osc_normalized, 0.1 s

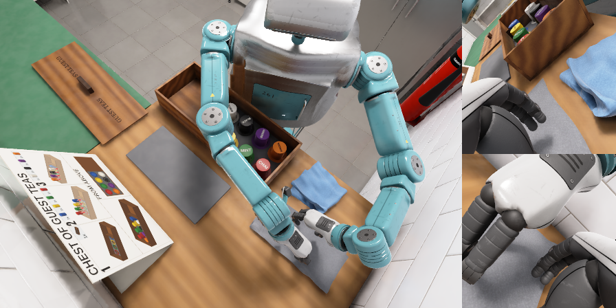R 639 126 43, -1 0 -100, 45 89 -1, 46, tips 15 16 124, 21 77 126, 4 78 125. L 569 171 45, -1 0 -100, 42 91 0, 46, tips 15 -16 124, 21 -77 125, 4 -77 125. Base. Camera 775 -49 844, -43 -8 -90, -25 97 3

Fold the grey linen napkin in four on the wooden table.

[-0.005, 0.005, -0.036, 0.000, 0.000, 0.000, 0.04, 0.000, 0.000, 0.000, 0.000, 0.000, 0.000, 0.000, 0.000, 0.000, 0.005, -0.004, -0.041, -0.004, 0.003, 0.000, 0.04, 0.000, 0.000, 0.000, 0.000, 0.000, 0.000, 0.000, 0.000, 0.000, 0.000, 0.000, 0.000]
